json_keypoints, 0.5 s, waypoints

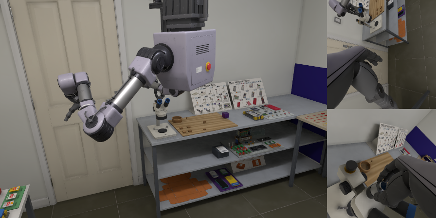R 550 -467 1090, 0 0 -100, -21 -98 0, 26, tips 13 25 124, 22 65 125, 5 66 126, -12 43 56, -28 40 51. L 451 359 1213, 34 25 -90, -12 97 23, 96, tips 15 12 123, 26 -106 124, 5 -106 125, -16 -106 122, -40 -102 103. Base. Camera -615 1000 1639, 58 -75 -33, -80 -60 -5
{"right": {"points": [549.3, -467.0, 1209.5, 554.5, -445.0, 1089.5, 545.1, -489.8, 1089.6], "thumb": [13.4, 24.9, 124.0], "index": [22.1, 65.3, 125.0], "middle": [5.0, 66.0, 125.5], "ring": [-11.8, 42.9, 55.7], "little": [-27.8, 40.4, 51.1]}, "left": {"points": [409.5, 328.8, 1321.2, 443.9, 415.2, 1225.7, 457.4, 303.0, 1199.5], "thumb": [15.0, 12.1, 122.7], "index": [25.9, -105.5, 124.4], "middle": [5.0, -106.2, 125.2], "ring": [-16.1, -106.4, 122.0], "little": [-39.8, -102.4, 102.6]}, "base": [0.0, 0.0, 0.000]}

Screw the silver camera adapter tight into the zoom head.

{"right": {"points": [550.0, -467.7, 1208.5, 555.4, -443.0, 1088.4, 545.6, -493.1, 1088.5], "thumb": [13.6, 20.6, 124.2], "index": [22.2, 69.5, 125.1], "middle": [5.0, 70.2, 125.8], "ring": [-11.7, 42.9, 55.7], "little": [-27.6, 40.5, 51.1]}, "left": {"points": [409.4, 328.8, 1321.0, 443.9, 415.1, 1225.5, 457.3, 303.2, 1199.4], "thumb": [14.9, 12.2, 122.7], "index": [25.5, -106.2, 124.2], "middle": [5.0, -106.3, 125.1], "ring": [-16.6, -106.4, 122.1], "little": [-39.7, -102.5, 102.5]}, "base": [0.1, -0.1, 0.000]}
